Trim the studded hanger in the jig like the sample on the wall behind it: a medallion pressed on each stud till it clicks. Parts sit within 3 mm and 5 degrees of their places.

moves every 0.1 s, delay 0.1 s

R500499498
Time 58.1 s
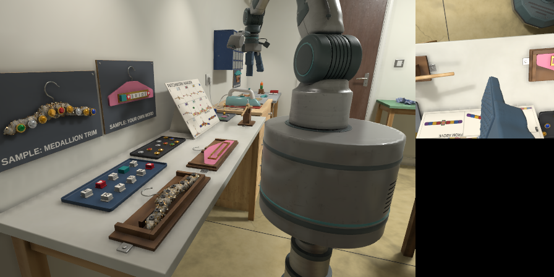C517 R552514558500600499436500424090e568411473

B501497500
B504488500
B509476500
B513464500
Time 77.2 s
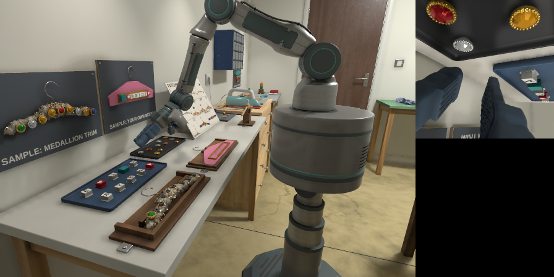C517 R434577477439562451553486416026e513450501

R499506507
R501502501
hold
R501499500500501500500
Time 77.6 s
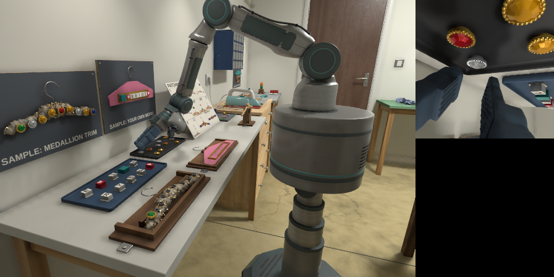C517 R433580480439562451553486416026e512453504

R501498500
R501498500
R501499501
R500503501
R500506501
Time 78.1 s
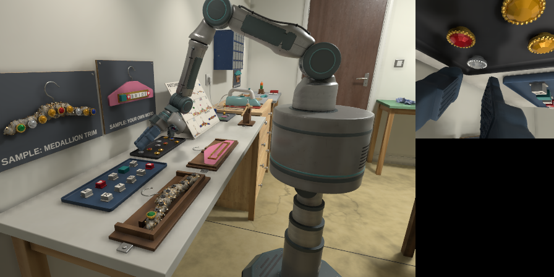C517 R433580480438562452552486416026e512454504

R500507501
R501506501
R502504500
hold
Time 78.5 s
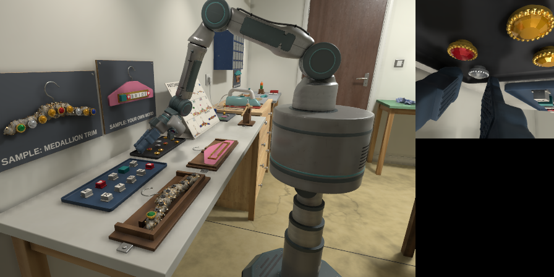C517 R432583481438562452552486416026e511456504

hold
hold
R501499500500500500474
hold
hold
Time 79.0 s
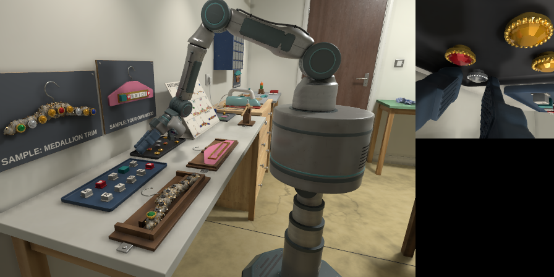C517 R432584481438562452552486416026e511457504

hold
R501494500
R501486500
R503479495
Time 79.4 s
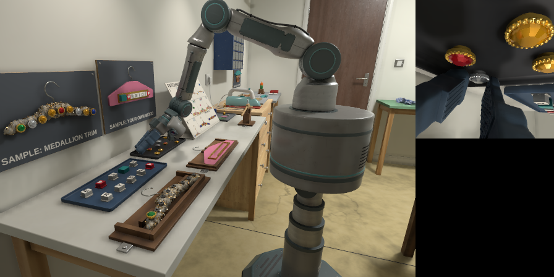C517 R432584481438562452552486416019e511457504

R507476487500499500500
R511477473500498500500
R515480459500497500500
R519483449500497500500
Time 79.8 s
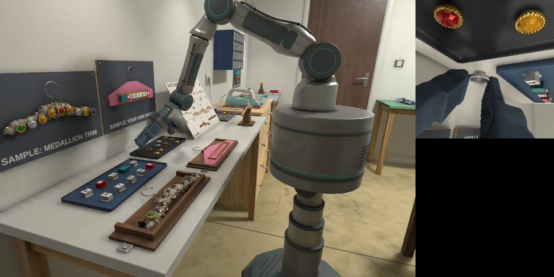C517 R434575476439562451553486416019e514449500

R520486445499497500500
R521488445499496499500
R521491445499496499500
R521492445499496500500
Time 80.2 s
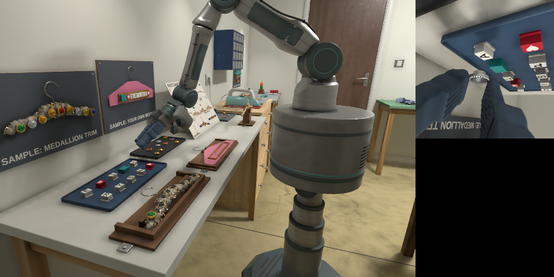C517 R442570454441563449556485418019e517442487

R521493444499496500500
R521493444499496500500
R521494444499496500500
R521497445499497500500
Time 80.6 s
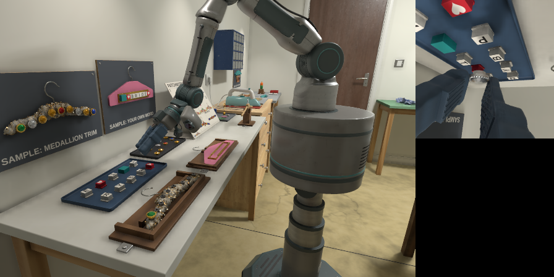C517 R450567432444563445560485421019e520438472

R520497445499497500500
R521497445499496500500
R521498444499496499500
R521499444499496499500
